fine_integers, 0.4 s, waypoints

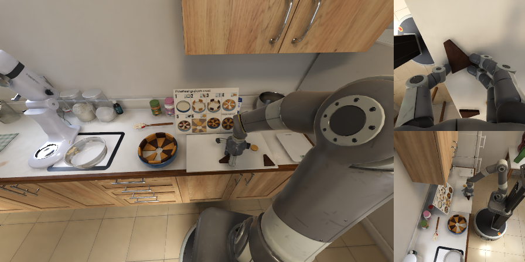R 447 53 36, 0 0 -100, 100 -7 0, 37, tips 0 -32 176, 30 31 178, 0 29 178, -30 111 168. Base. Head 11 47. Camera 18 171 694, 67 13 -73, 18 -98 0
44688,5257,3625,22988,21406,3,3692,0,-3159,17587,3035,3064,17846,0,2863,17808,-3034,11065,16791,0,0,0,1859,8221

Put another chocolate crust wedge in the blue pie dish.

43045,8418,3487,15192,27483,1,3306,0,-2825,17485,3034,2777,17731,0,2735,17788,-3034,11055,16801,-1,-9,5,1845,8215
